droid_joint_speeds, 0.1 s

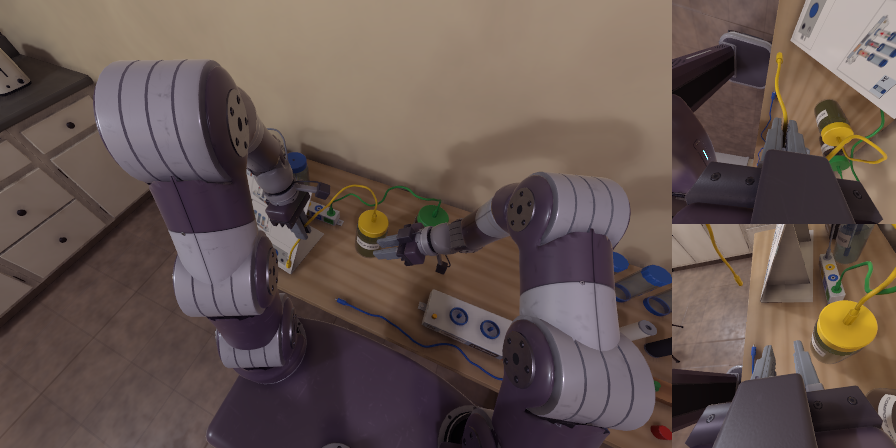R joints -16 34 21 104 -99 -47 29, 400 80 187, -7 74 -67, 100 9 -1, 28. L joints 27 8 0 135 18 44 53, 307 260 283, 2 -23 -97, 100 7 0, 9. Torso joints 802. Base. Camera 8 32 827, 53 25 -81, 42 -91 0

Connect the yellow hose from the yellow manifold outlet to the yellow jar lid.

[-0.27, -0.12, 0.26, 0.20, 0.52, -0.09, -0.44, 0.53, 0.00, 0.00, 0.00, 0.00, 0.00, 0.00, 0.00, 0.93, 0.000, 0.000, 0.000, 0.00]
